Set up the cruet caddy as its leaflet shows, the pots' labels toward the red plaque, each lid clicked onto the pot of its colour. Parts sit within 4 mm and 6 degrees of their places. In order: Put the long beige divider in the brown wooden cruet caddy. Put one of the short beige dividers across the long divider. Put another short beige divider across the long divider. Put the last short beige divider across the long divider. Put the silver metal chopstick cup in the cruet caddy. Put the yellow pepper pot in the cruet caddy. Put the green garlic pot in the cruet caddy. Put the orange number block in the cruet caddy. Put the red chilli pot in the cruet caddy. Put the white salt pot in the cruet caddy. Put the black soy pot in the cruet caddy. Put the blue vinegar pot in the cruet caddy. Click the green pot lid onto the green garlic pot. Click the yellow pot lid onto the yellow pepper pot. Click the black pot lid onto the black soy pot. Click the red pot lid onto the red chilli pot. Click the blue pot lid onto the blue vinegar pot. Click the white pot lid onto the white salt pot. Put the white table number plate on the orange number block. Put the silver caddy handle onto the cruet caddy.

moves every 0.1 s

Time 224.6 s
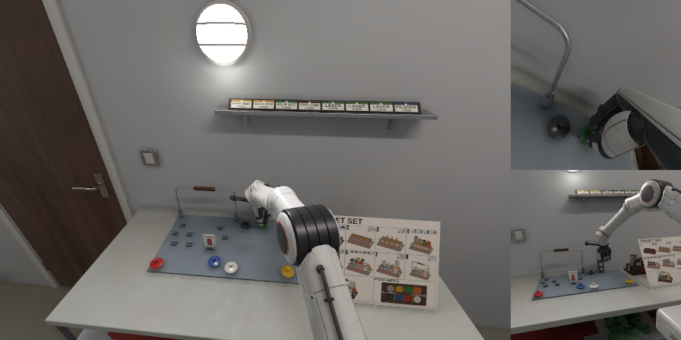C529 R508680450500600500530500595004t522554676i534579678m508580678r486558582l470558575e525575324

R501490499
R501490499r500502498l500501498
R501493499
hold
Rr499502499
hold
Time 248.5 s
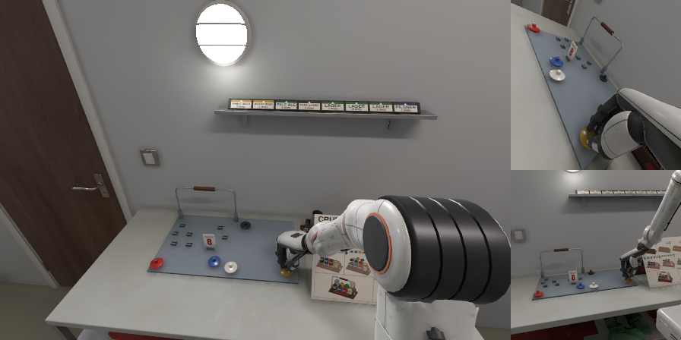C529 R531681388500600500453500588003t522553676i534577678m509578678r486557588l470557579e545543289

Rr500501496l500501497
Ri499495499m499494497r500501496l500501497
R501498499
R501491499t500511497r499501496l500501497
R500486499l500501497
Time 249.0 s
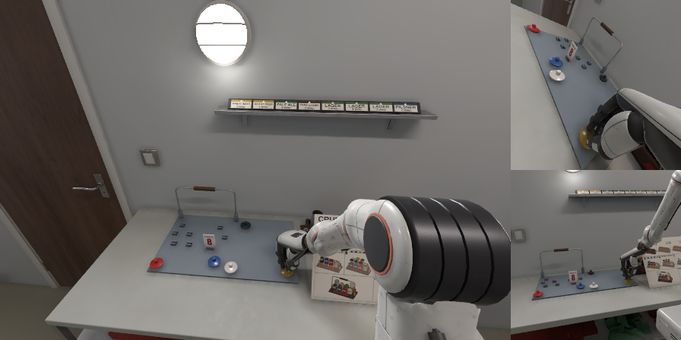C529 R531679388500600500453500588003t522553676i534577678m509578678r486558583l470558575e545543288

R500489499t500512496r499501497
Rr500502498
R501499499
hold
R501498500
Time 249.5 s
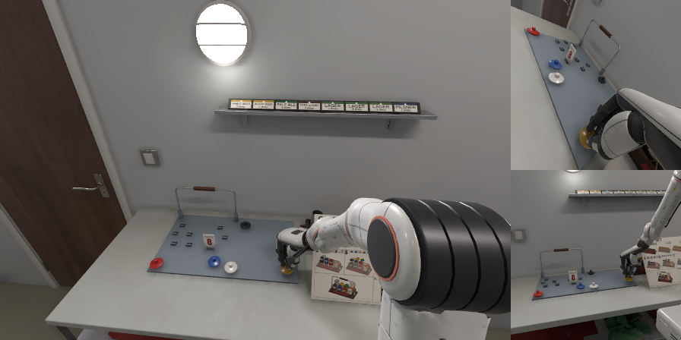C529 R531677388500600500453500588003t522553676i534577678m509578678r486560580l469559572e545542287

R501492504
R501485510
R501477516i498495498m500493497r499502500
R502471520
R503465525
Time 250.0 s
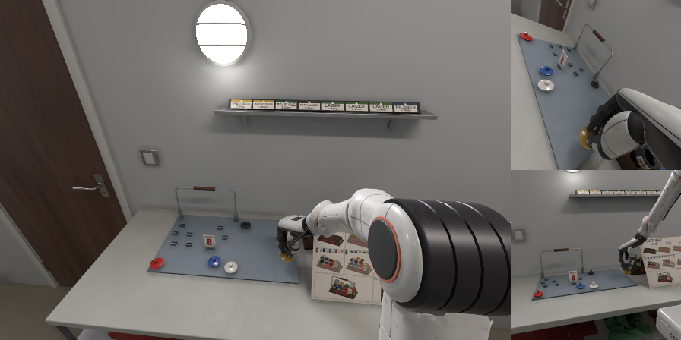C529 R532666396500600500453500588003t522553676i533577678m509578678r485561580l469559572e545542286

R504462528t499510497i499496498m500495497r500500499
R507461531500501501500
R512464531501503501500m500495498
R518469531501505500500
R523476529501506500500m499494498
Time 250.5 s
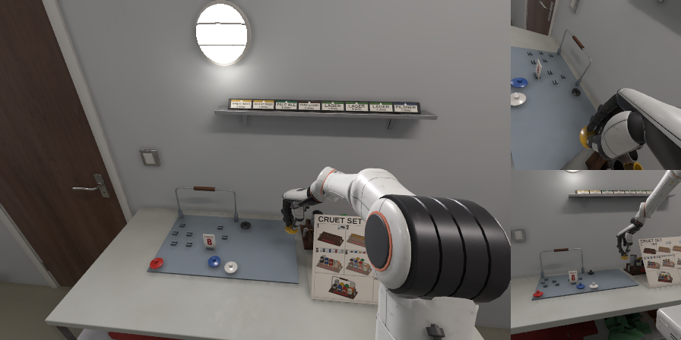C529 R538647414500600500458500591003t522553676i534577678m509578678r486561579l469559572e546544290

R530483528501508500500
R535489527501509500500t500511497
R541496525501511500500t500512496i499495498m500493497
R544502523501512500500t500514496i499494498
R545505521501513500500
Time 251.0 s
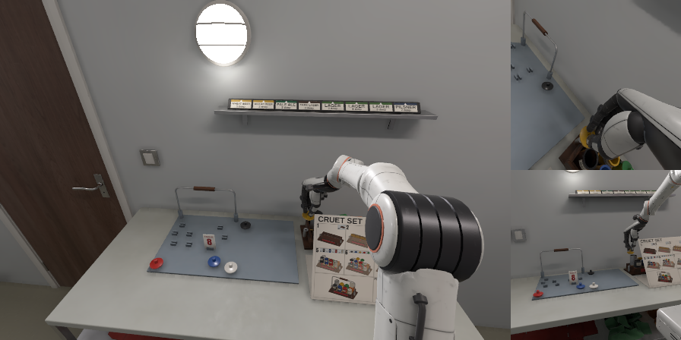C529 R559645428499600500477500597003t522553676i534577678m509578678r486561579l469559572e551549300

R545506521501513500500
R545507520502512499500m499492496
R543508519502512499500
R537508517501511499500
R531508514501509499500
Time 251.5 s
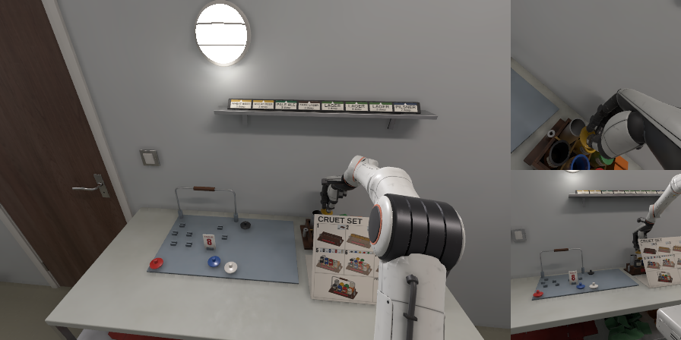C529 R581649439498600500498500600002t522554677i534576678m508578678r486561579l469559572e559558309

R523509510502506499500
R515509506502504499500
R507509503
R501509500
R499507499
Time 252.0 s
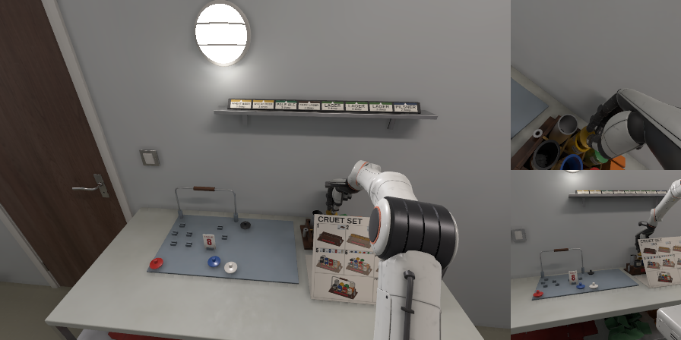C529 R587654441498600501503499600002t522554677i534576678m508578678r486561579l469559572e561562313

R499504498
R500502499
R500500499
hold
hold
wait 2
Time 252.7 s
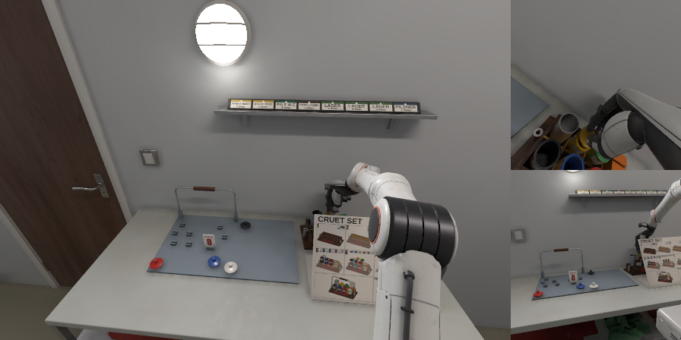C529 R587656441499600502503498600002t522554677i534576678m508578678r486561579l469559572e561562313

R501502499499501500500
R501504499
R501504499499500500500
R500502498
R500501498
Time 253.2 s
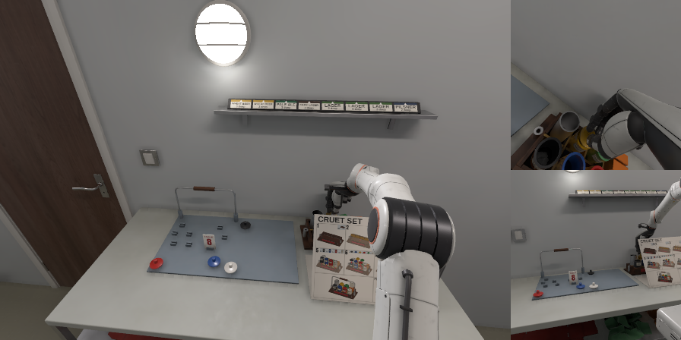C529 R587658441499600500504500600002t522554677i534576678m508578678r486561579l469559572e562563314

R500500499
hold
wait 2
R499500499500500499500
R499501499
R499501499500500499500
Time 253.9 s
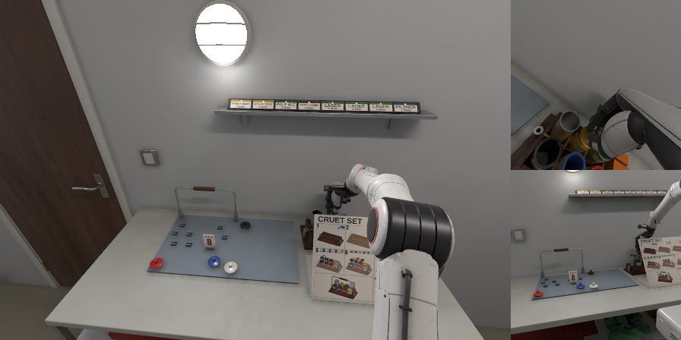C529 R587658441499600500504500600002t522554677i534576678m508578678r486561579l469559572e561563314

R499502499
R499503499
R500504498
R500505499
R500507499
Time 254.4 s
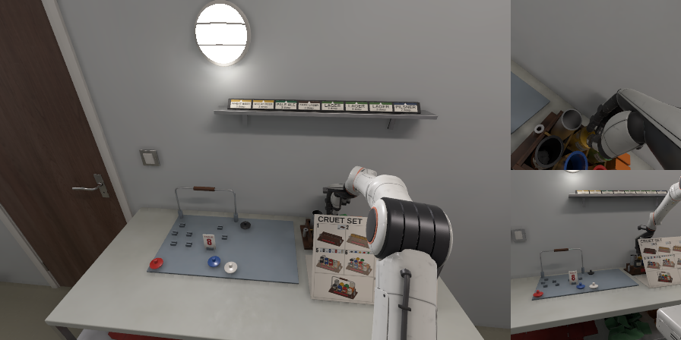C529 R587660441500600500504500600002t522553677i534576678m508578678r486561579l469559572e561564315

R500509499
R500513498
R500515498500500500500
R500516498
hold
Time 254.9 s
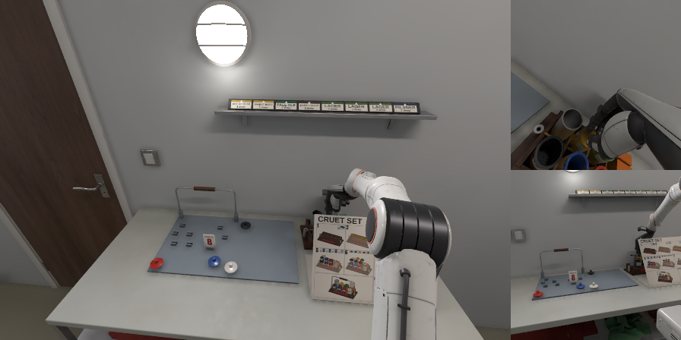C529 R587662442500600502504498600002t522553677i534575677m508576677r486561579l469559572e562564316

hold
R500508498500500500500
R500503498502500499500
R499499498502500499500
R499495498
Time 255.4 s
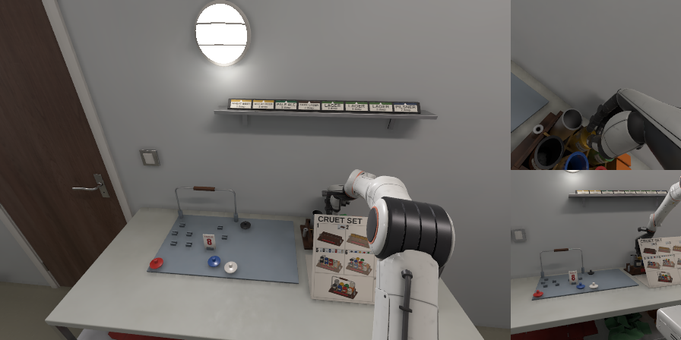C529 R587661442502600504504496600002t522553677i534576678m508577677r486561579l469559572e561563314

R499494498501500500500
hold
R500496498
hold
hold
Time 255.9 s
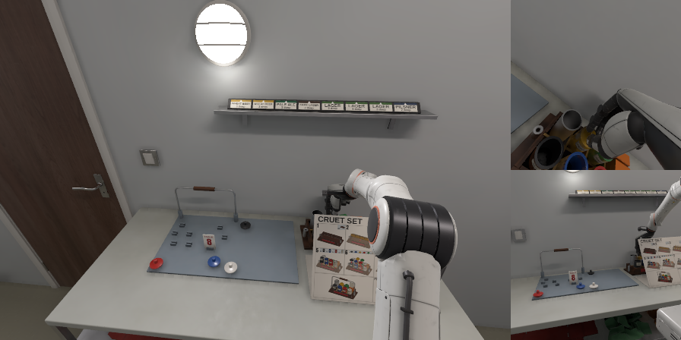C529 R587660441501600504504495600002t522553677i534576678m508577678r486561579l469559572e561562313

R500499499
R500501499
R500502499
R499502499
hold
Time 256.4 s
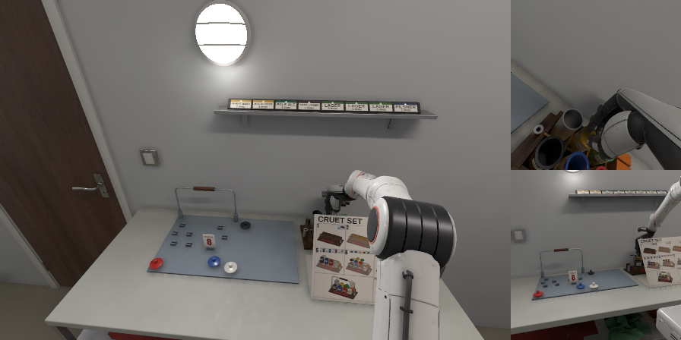C529 R587661441501600504504495600002t522553677i534576678m508577678r486561579l469559572e561562313

R500500498
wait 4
Rt501510497i498495498m500494497
Rt500503499i499498499m500498499
Rt500499500i500501500m500501500
Rt500499500i500501500m500501500
Rt500498500i500502500m500502500
Rt500498500i500502500m500502500
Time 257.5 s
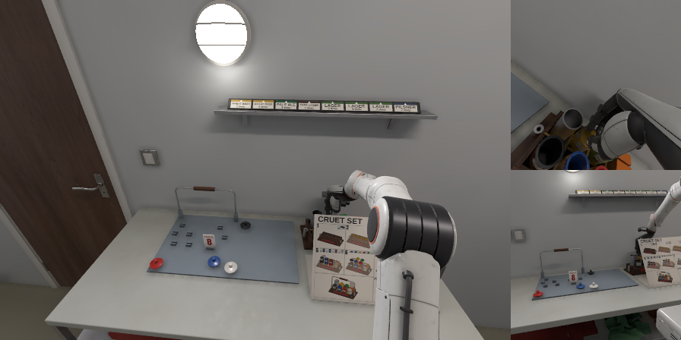C529 R587661441501600504504495600006t522551677i534578678m508579678r486561579l469559572e561562313

Rt500495500i500507500m500507500r500499502l500499502
Rt500495500i500509500m500509500
Ri499509500m501509500r500497508l501497507
Ri500504500m501503500r500498506l501498505
Ri499500500r500496506
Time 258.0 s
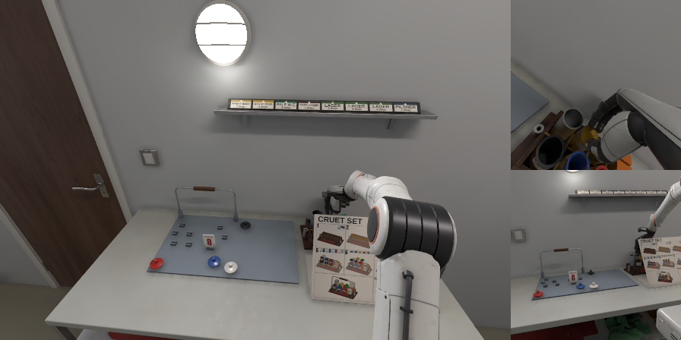C529 R587662441501600504504496600022t522546677i534589678m509589677r486558586l469556578e561562313

Ri500498500m500498500r500498505l501500502
R500497499l501500502
R500489499r500500503l501500502
R499481500r500501502l500500502
R495477500r500501502l500500502
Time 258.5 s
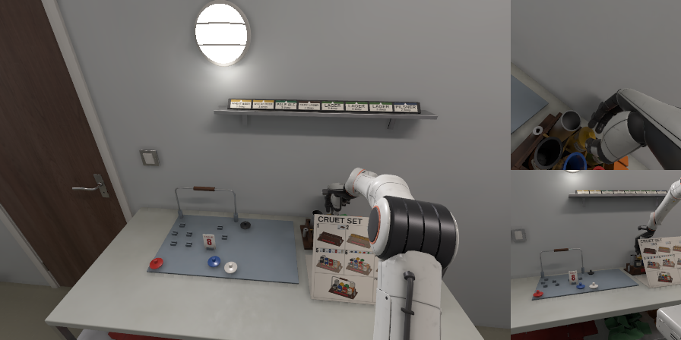C529 R587657441502600505504495600020t522546677i534587678m509587677r486556592l470556581e560561312

R489479500r500501502l500500503
R481482501500499500500
R472487501499497500500
R462494502499497500500l501500501
R454499503499497500500
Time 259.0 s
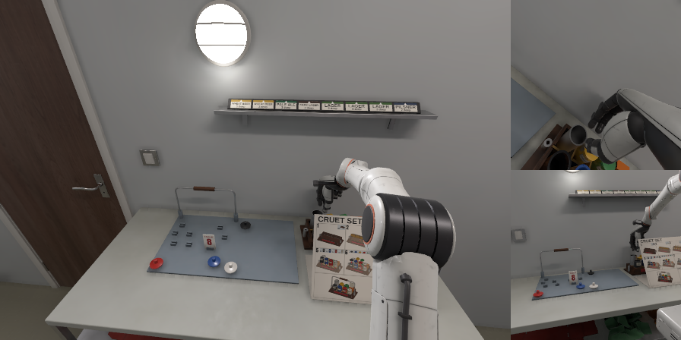C529 R574650442501600504501496600020t522546677i534587678m509587677r486557594l469556584e555558310

R450504503499496500500
R448508503500496500500
R447510503500496500500
R447509503499496501500
R449508503499496501500
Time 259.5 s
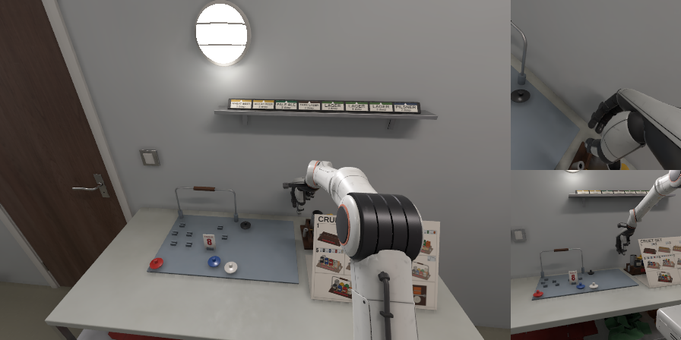C529 R546654444501600502494498600020t522546677i534587678m509587677r486557594l470556584e546558312

R450508503500496501500
R448509503500495501500
R449509503500496500500
R449509503500496500500
R449509503499496501500
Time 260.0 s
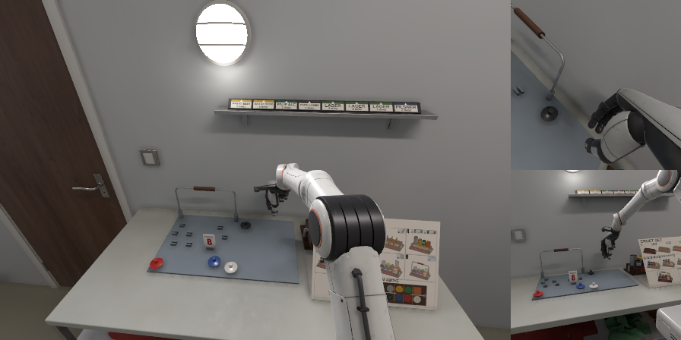C529 R517659447501600501486499599020t522546677i534587678m509587677r486557594l470556584e536562316

R449510504499496501500
R451510503500496501500
R458510502501497501500
R465509502501497501500
R475509501
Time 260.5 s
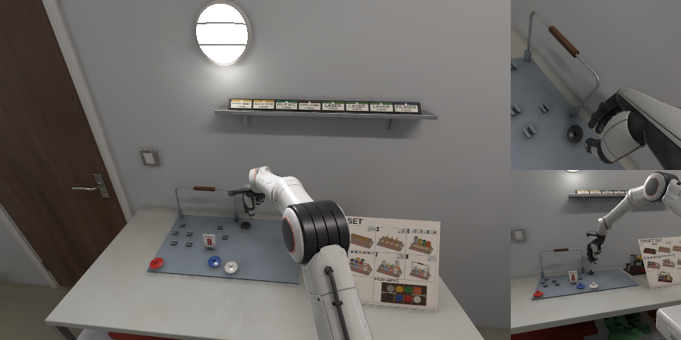C529 R492665449501600500479500598020t522546677i534587678m509587677r486557594l470556584e526570321

R483509500500499501500
R491509500
R499509500
R502506499
R502504498
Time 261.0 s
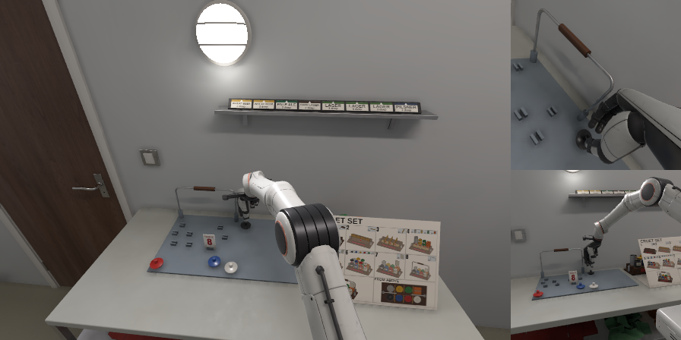C529 R488671449500600500478500598020t522546677i534587678m509587677r486557594l470556584e524573323

hold
R501500499
hold
hold
R501506502
R501512505
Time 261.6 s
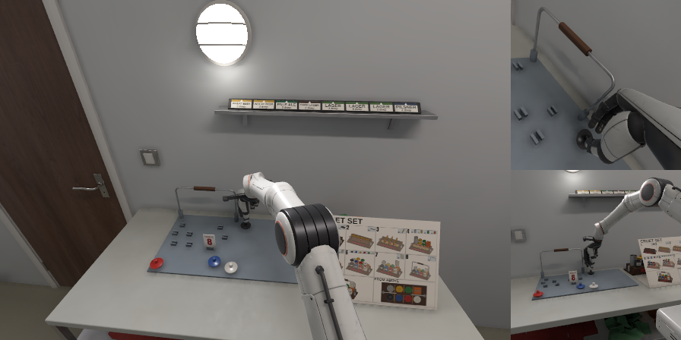C529 R487672450500600500479500598020t522546677i534587678m509587677r486557594l470556584e524574324

R501516503
R501515500
R501512499
R501508499
R501503499
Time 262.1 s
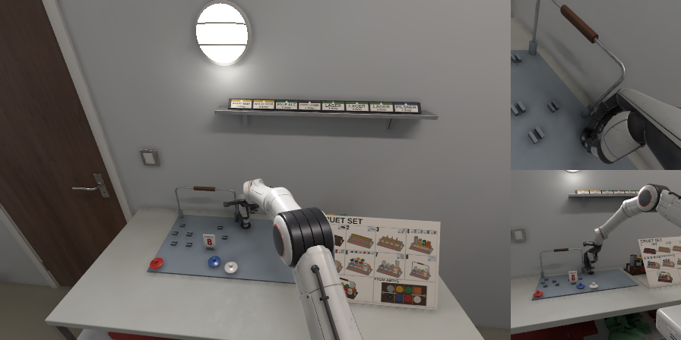C529 R488680451500600500478500598020t522546677i534587678m509587677r486557594l470556584e523578326

hold
hold
hold
Rt499505500i500496500m500496500
hold
Rt500505500i500496500m500496500
